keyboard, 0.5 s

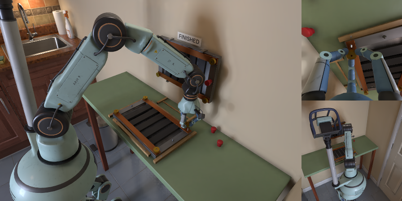R 159 614 649, 0 100 0, -99 0 12, 21, tips 0 -18 146, 15 9 146, -18 9 146. Base. Camera 677, -1 59 80, 100 2 0

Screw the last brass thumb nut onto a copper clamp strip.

> d6 f4 s9 x15
